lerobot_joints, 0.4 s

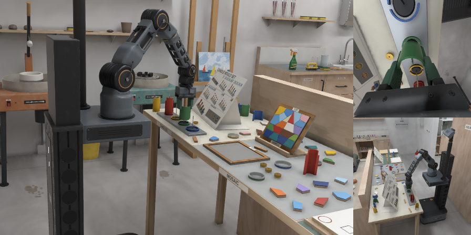R joints -23 35 105 0 40 113, 472 177 956, -1 -1 -100, -100 0 1, 49. Torso joints 583. Base. Camera -400 -1548 1426, 42 87 -27, 91 -42 5
{"j1.pos": -23.2, "j2.pos": 35.2, "j3.pos": 105.5, "j4.pos": -0.1, "j5.pos": 40.1, "j6.pos": 113.1, "grip.pos": 53, "t1.pos": 582.8, "forward.pos": 0.0, "left.pos": 0.0, "turn_left.pos": 0.0}

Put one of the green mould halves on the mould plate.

{"j1.pos": -23.8, "j2.pos": 36.7, "j3.pos": 105.6, "j4.pos": -0.3, "j5.pos": 38.4, "j6.pos": 115.3, "grip.pos": 41, "t1.pos": 582.9, "forward.pos": 0.0, "left.pos": 0.0, "turn_left.pos": 0.0}
